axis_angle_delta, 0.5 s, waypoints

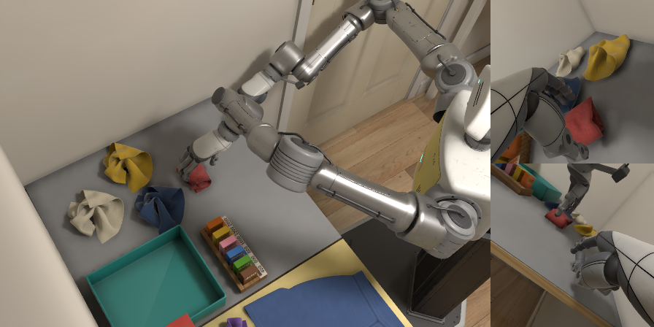R 661 -157 15, 21 28 -94, 56 75 34, 0, tips 27 86 101, 32 119 131, 5 44 71, -10 41 63. L 737 89 60, 12 12 -99, -68 -71 -17, 79, tips 11 -3 134, 25 -99 136, 6 -99 135, -11 -100 132. Base. Camera 452 919 1504, 9 -52 -85, -96 -26 6

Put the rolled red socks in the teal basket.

right position: 0.0 0.0 0.0; thumb: 0.0 0.0 0.1; index: 0.0 0.0 0.0; middle: 0.0 0.0 0.0; ring: 0.0 0.0 0.0
left position: -0.2 0.0 -1.5; rotation: 0.73 -0.68 0.00 6.1; gripper: 7.3; thumb: 0.0 -0.4 0.0; index: 0.0 0.2 0.0; middle: 0.0 0.2 0.0; ring: 0.0 0.3 0.0
base: 0.0 0.0 0.0
